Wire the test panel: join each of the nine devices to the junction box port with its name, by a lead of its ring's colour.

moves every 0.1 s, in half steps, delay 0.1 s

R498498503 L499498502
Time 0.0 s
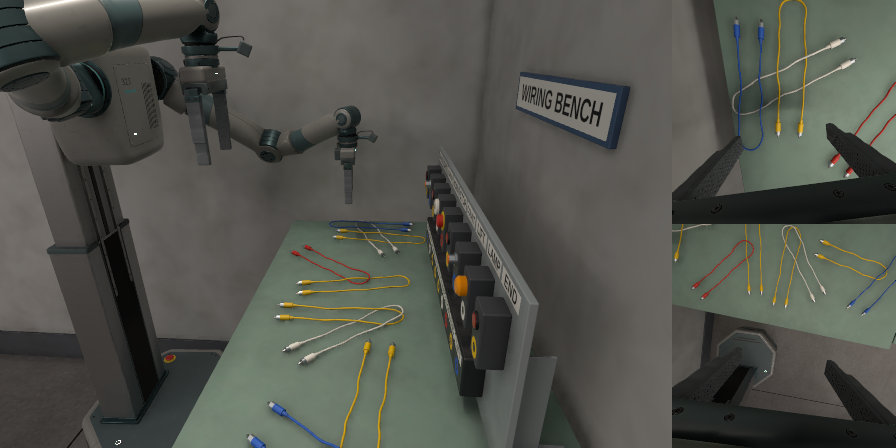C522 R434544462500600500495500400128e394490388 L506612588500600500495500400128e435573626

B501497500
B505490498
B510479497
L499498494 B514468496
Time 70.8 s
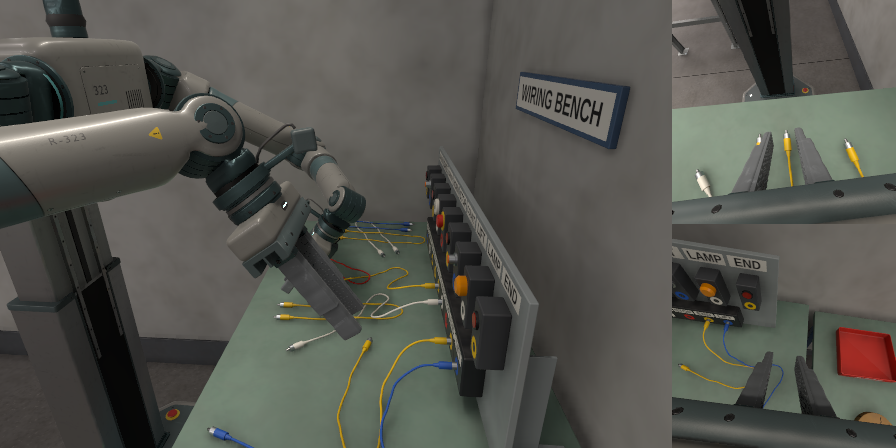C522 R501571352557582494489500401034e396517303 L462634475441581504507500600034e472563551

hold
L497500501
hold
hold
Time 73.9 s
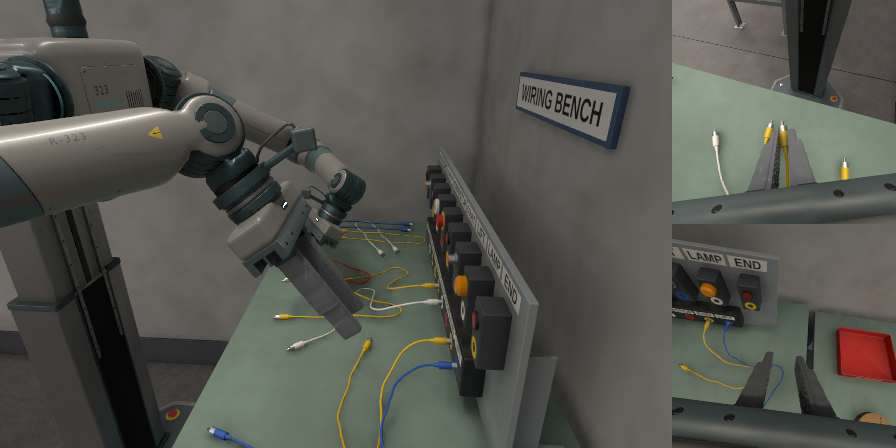C522 R501571352557582494489500401034e396517303 L467625474447581475458500591012e467561569

L534462503500452500500e486480548
L537466505500452500500
L542468506498452499500
L544472505497452501500
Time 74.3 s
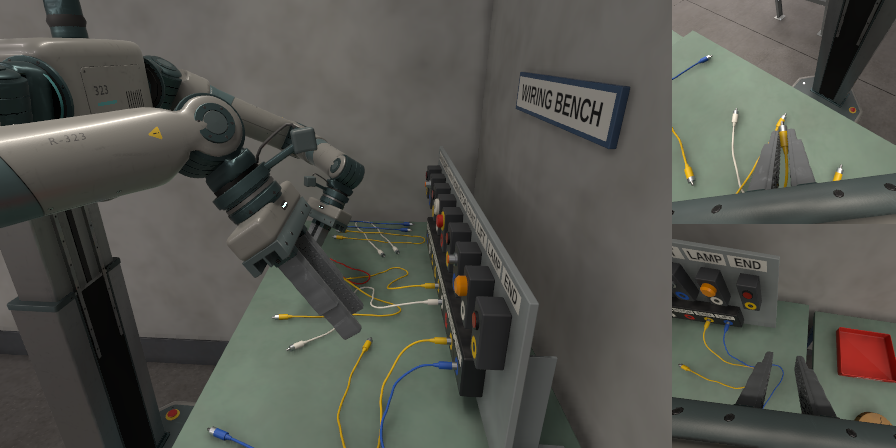C522 R501571352557582494489500401034e396517303 L473619474456581462434500575012e464557577

L546476506499452502500
L549480506500452500500
L551484507500452500500
L552486508498454499500
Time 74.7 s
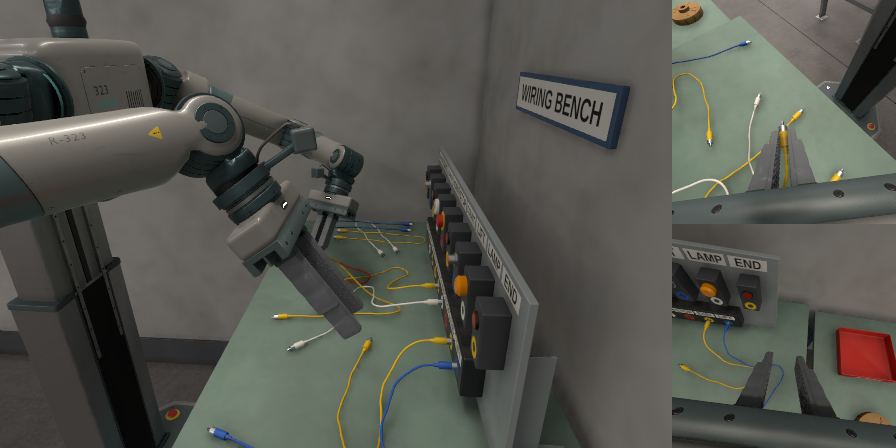C522 R501571352557582494489500401034e396517303 L482615475469581450415500553012e460556583

L552490508498454499500
L554492509500452500500
L554496509500452500500
L554498509500452500500
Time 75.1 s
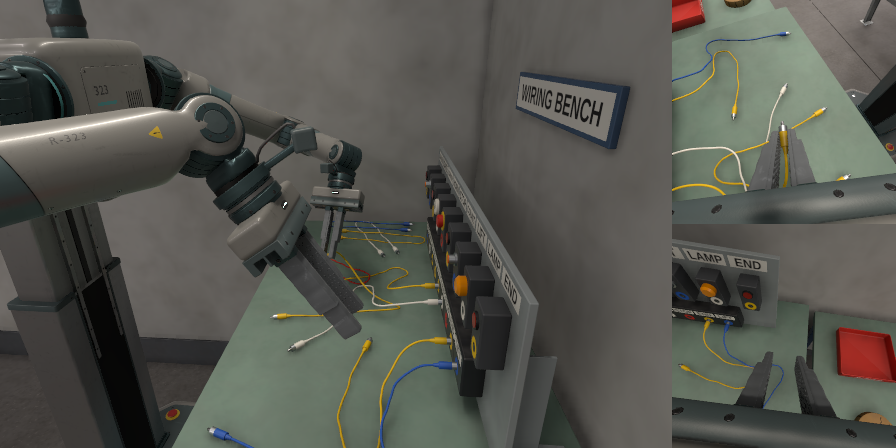C522 R501571352557582494489500401034e396517303 L491614476484581443404499527012e457555588

L554500509501452498500
L556500510501452498500e492496512
L556502510500452500500
L554504509498452499500
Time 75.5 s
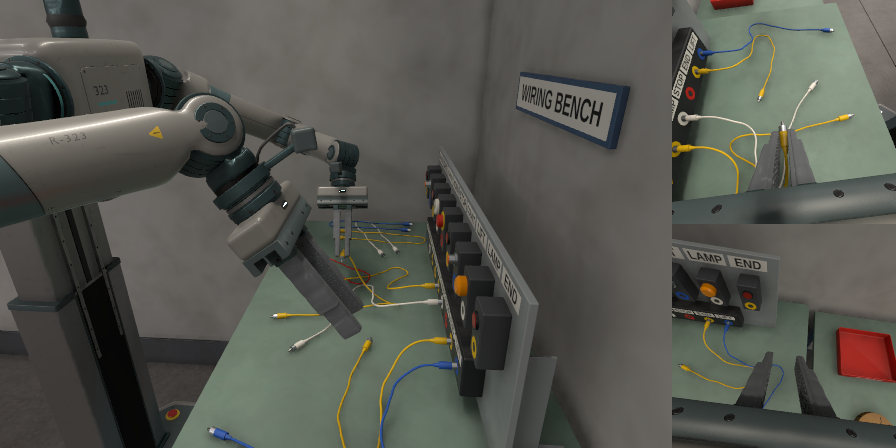C522 R501571352557582494489500401034e396517303 L501614478501581442400500499012e456555590

L553506510498452499500
L553508510501452498500
L552508512500452500500
L553510510500452500500
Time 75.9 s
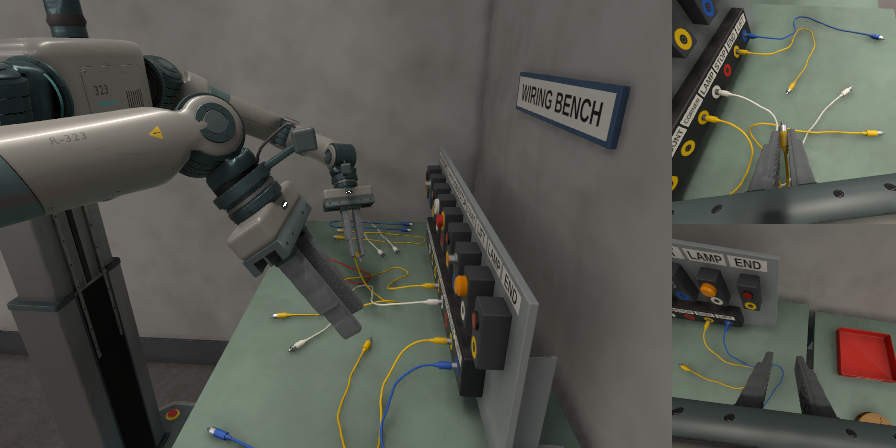C522 R501571352557582494489500401034e396517303 L511615479517581444404500470012e454557590

L552512512500452500500
L552512512501452498500
L552512512501452498500
L550514511501452498500
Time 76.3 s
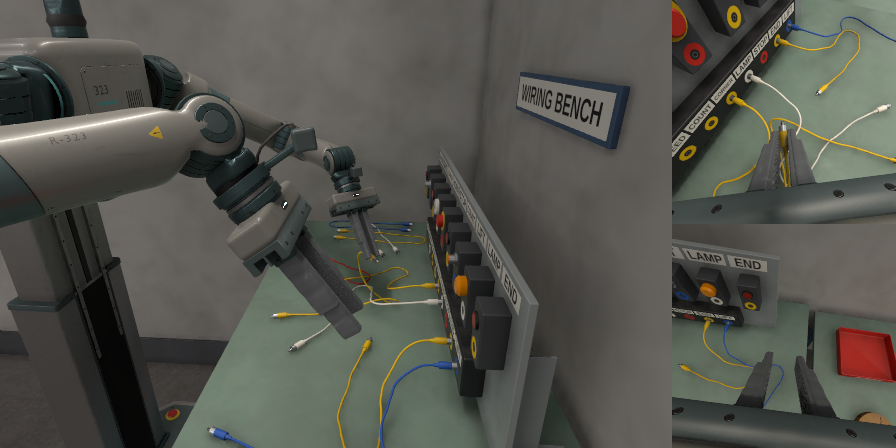C522 R501571352557582494489500401034e396517303 L520617481532581451417500445012e454562586

L549516513500452500500
L549516513498452499500
L549518513501452498500
L547518512501452498500
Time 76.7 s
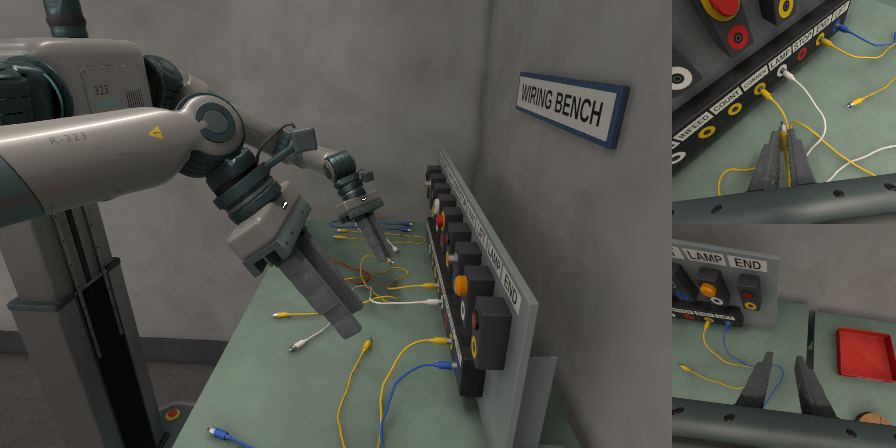C522 R501571352557582494489500401034e396517303 L529621483544581462436499423012e454568581

L547518512501450498500
L545520512500450500500
L545520512500452500500
L545520512501452498500
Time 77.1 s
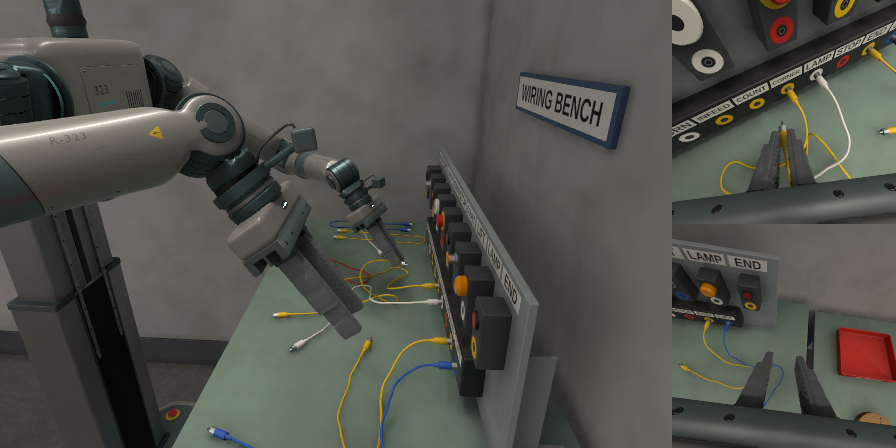C522 R501571352557582494489500401034e396517303 L537624485553581477461500408012e456574571

L543522511501456498500
L542524508501460498500e516518439
L540524505500472500500
L537522502
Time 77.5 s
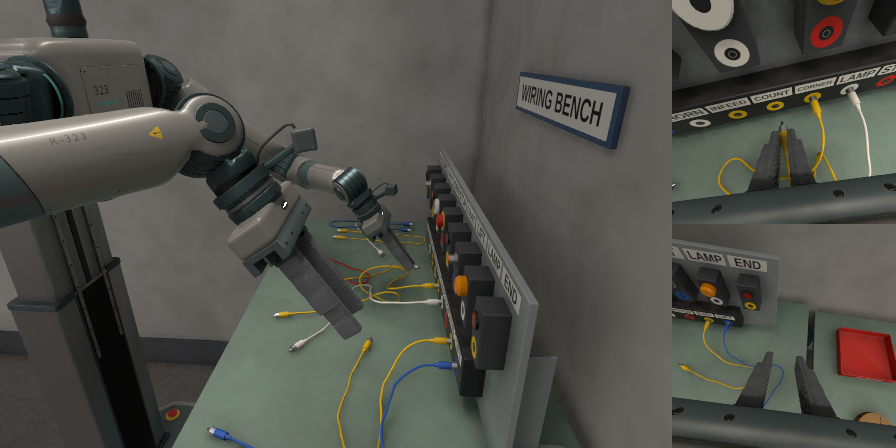C522 R501571352557582494489500401034e396517303 L545628486558581491485500401012e458577561

L523516501
hold
hold
hold
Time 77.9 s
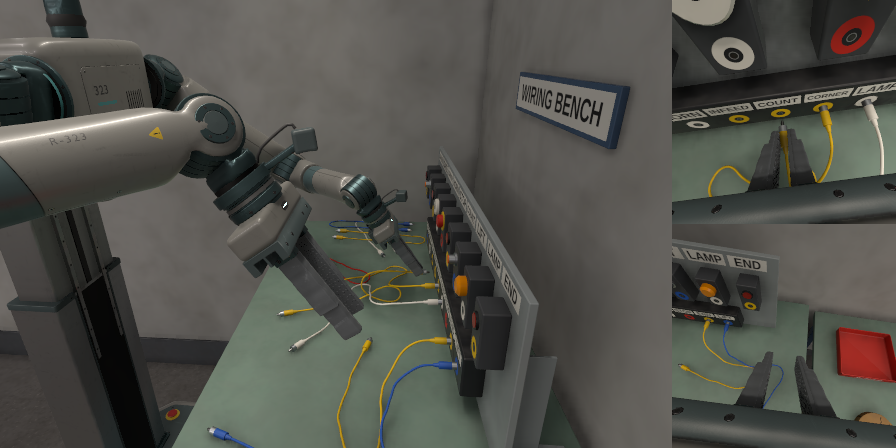C522 R502571352557582494489500401034e396517303 L549631486558581494489500401012e459578559

L501498503
L509496501
L519496500
L523494498
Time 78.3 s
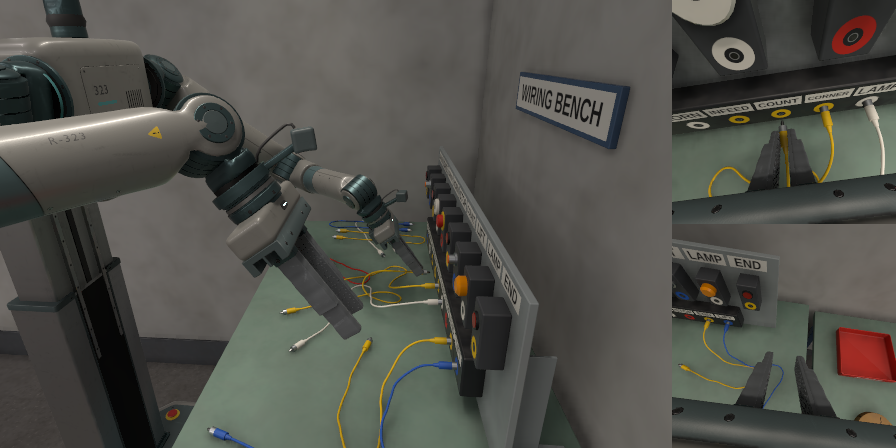C522 R501571352557582494489500401034e396517303 L550631486558581494489500401012e459577558

L524496499
L524496499
L525498497
L530498498499500497500
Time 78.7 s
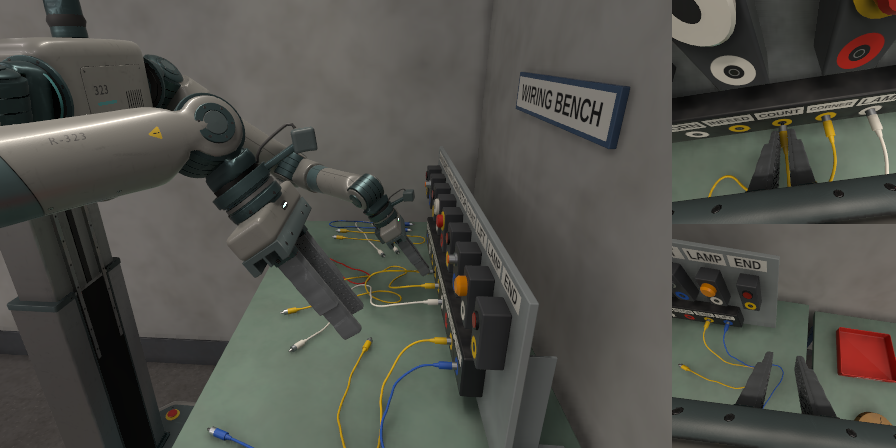C522 R501570352557582494489500401034e396517303 L553631486557582494489500401012e461576556

L534498498
L534498498
hold
hold
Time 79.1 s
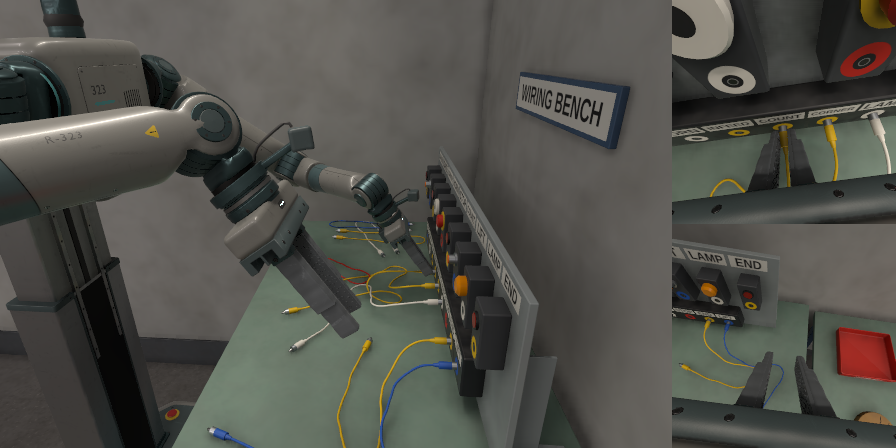C522 R501570352557582494489500401034e397517303 L555631486556583494489500401012e462575554

hold
L509496501
L498496503
L494496501
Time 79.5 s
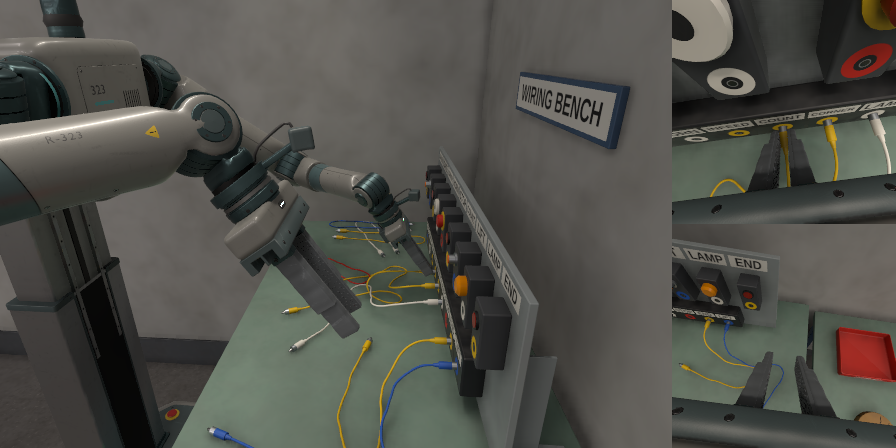C522 R501571352557582494489500401034e397517303 L555631486556582494489500401012e462576555

L494496501
hold
hold
hold
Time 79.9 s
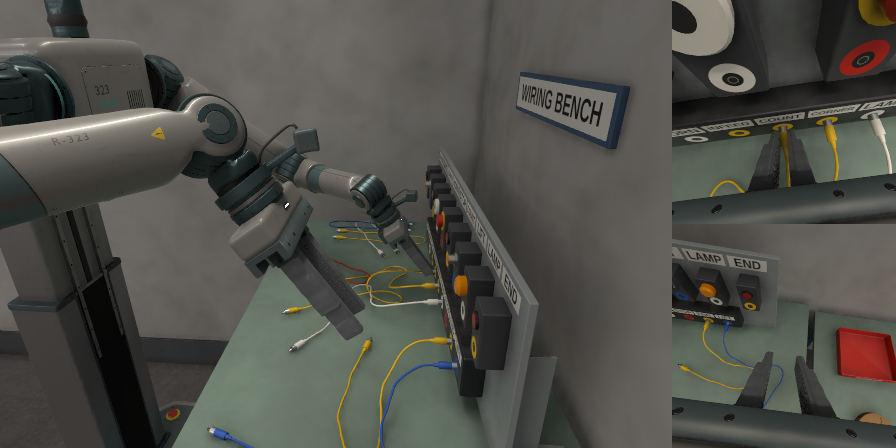C522 R502571352557582494489500401034e396517303 L555631486558581494489500401012e461577556

hold
L497496501500500500522
hold
hold
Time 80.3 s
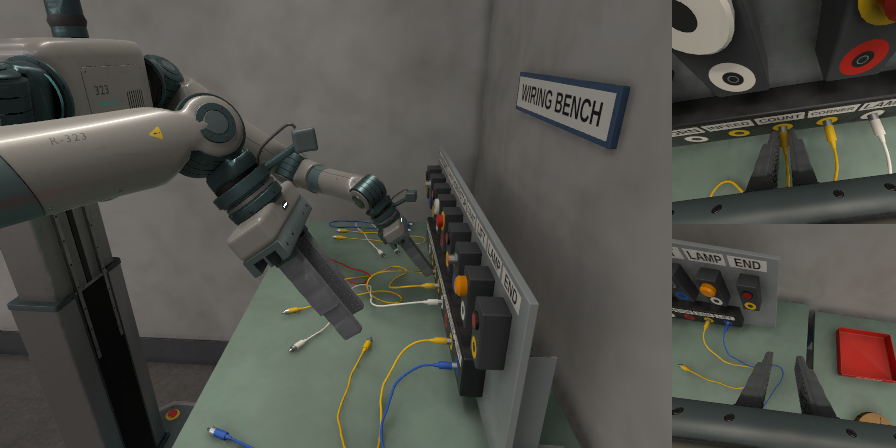C522 R501571352557582494489500401034e396517303 L555631485558581494489500401034e461576556

hold
L488490507498502499500
L470472514498506499500
L455462521500516500500
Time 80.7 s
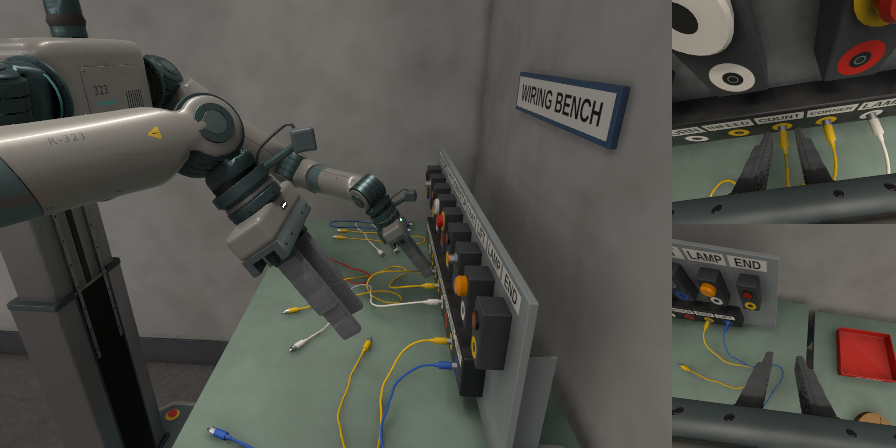C522 R501571352557582494489500401034e396517303 L554630486558581493488500401034e460576558

L453464522500528500500e488474571
L456472519500540500500
L461478520500546500500
L461482520499548502500
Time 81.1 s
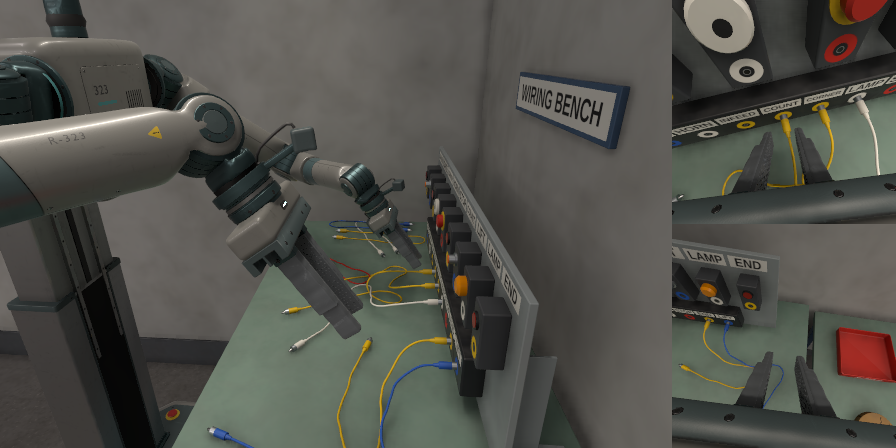C522 R501570352557582494489500401034e396517303 L546624489557581484472500404034e458572571

L463482521499548502500
L460482522499548502500
L459484523500548500500
L459484523498550499500
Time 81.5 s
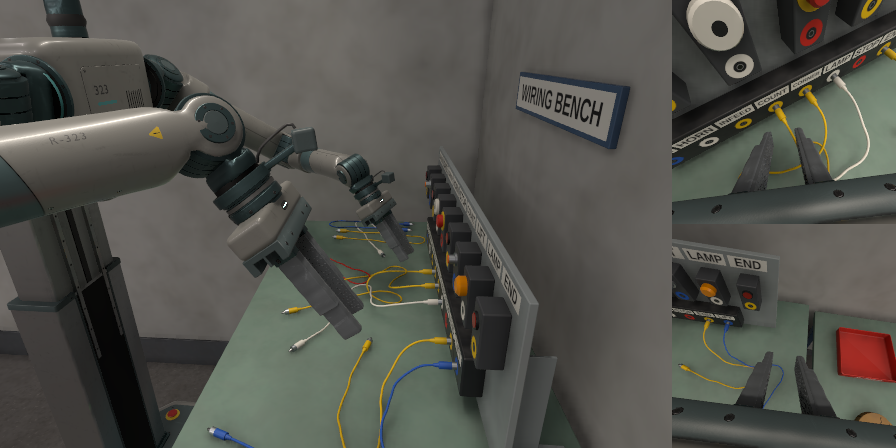C522 R501571352557582494489500401034e396517303 L540622492549581468446500416034e454565583

L459486526498550499500
L459486526499548502500
L456488527500548500500
L458490525500548500500
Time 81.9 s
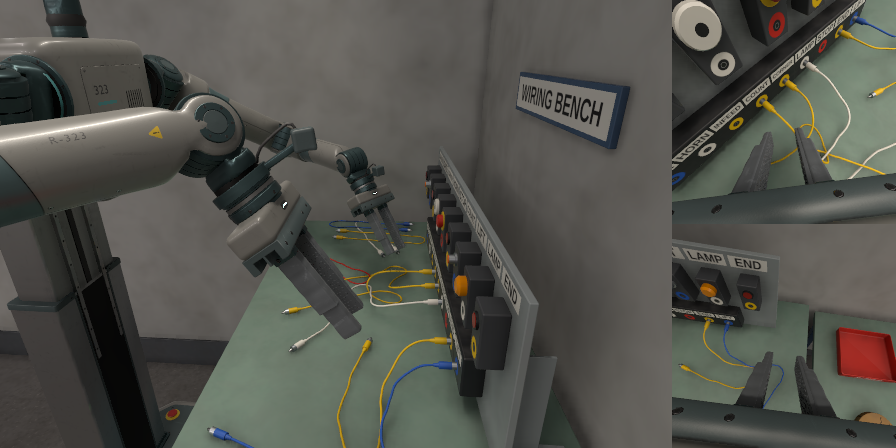C522 R501571352557582494489500401034e396517303 L533620496538581455424500435034e451558592

L458490528500548500500
L458490528499548502500
L457490529500548500500
L455492528500550500500
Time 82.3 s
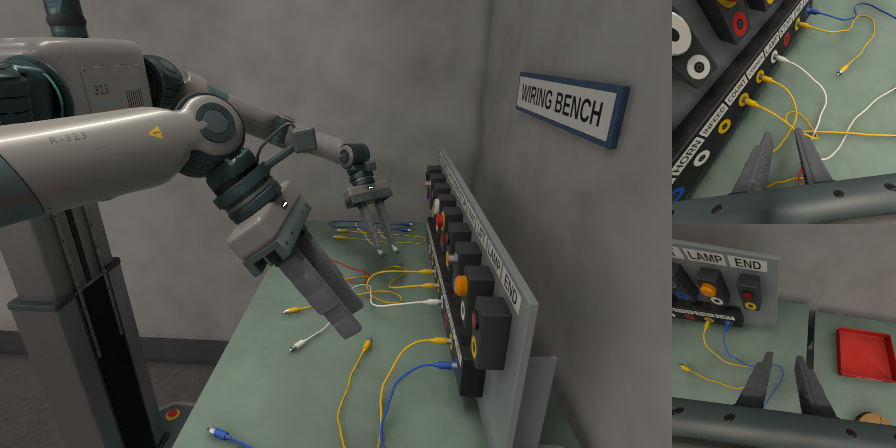C522 R501571352557582494489500401034e396517303 L526618501524581447409500459034e449553597

L456492531500550500500
L456492531500550500500
L456494531500548500500
L456494531500548500500
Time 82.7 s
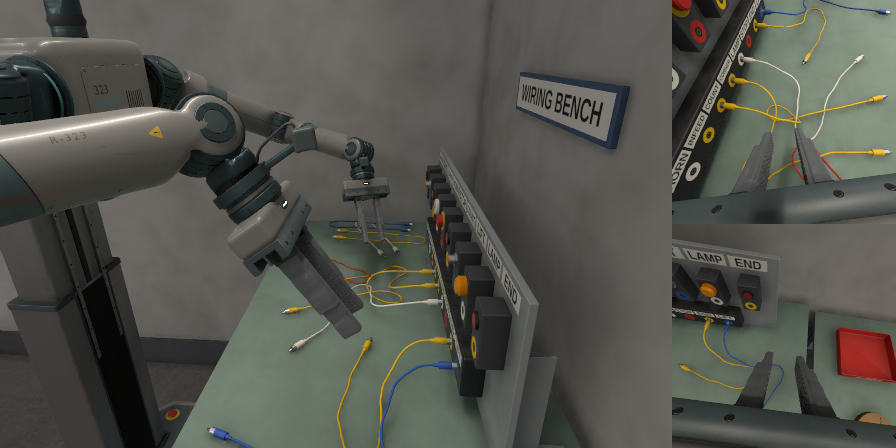C522 R501571352557582494489500401034e396517303 L519617506507581442401500487034e448551599

L457494534500548500500
L457494534500550500500
L457496534500550500500
L457496534499548502500
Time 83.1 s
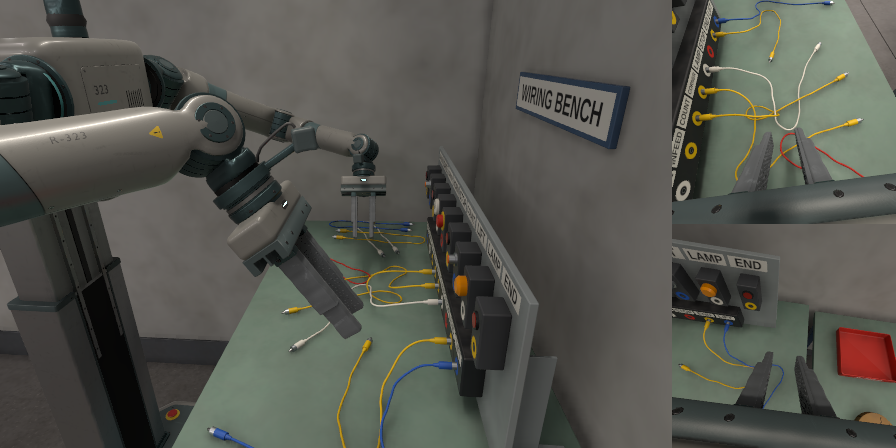C522 R501571352557582494489500401034e396517303 L512617512491581442401500516034e449550599

L457498537499548502500e515492491
L457498537500548500500
L457498537500548500500
L457498537500548500500
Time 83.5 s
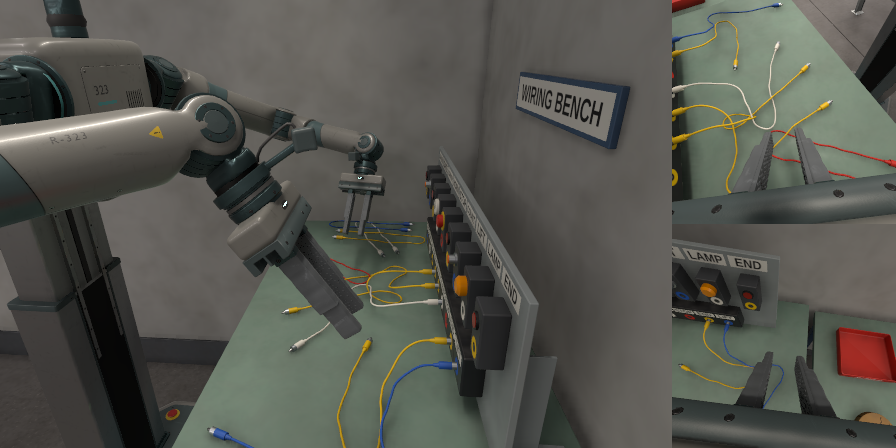C522 R502571352557582494489500401034e396517303 L505616518474581447410500544034e451549599

L458498539500548500500
L458500539500548500500
L459500540500548500500
L461502539502550501500
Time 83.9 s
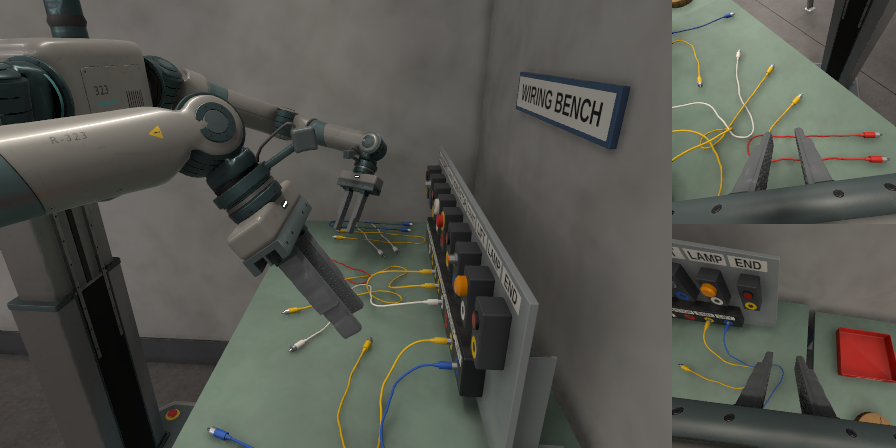C522 R501571352557582494489500401034e396517303 L498616524460581456426500567034e452549597

L461502539502550501500
L461502539500548500500
L461502542500548500500
L463504543500548500500e510492492
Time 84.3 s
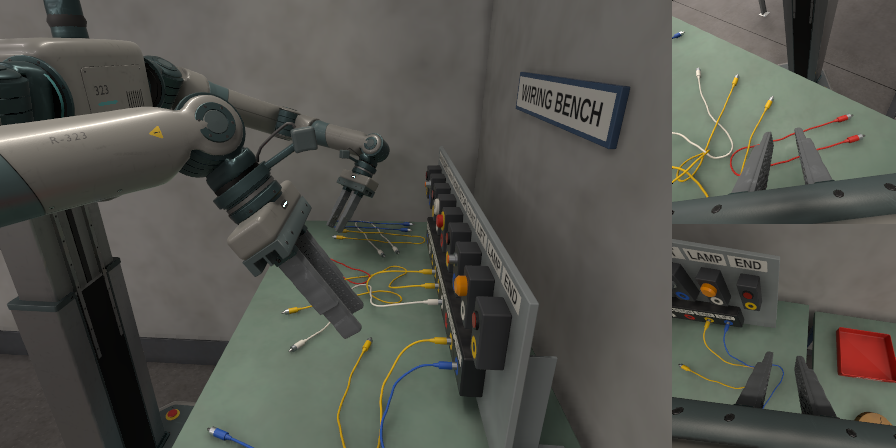C522 R502571352557582494489500401034e396517303 L491617531449581469449500586034e454548596

L463506543500548500500
L463506543500548500500
L464506541501548498500
L466508542501548498500
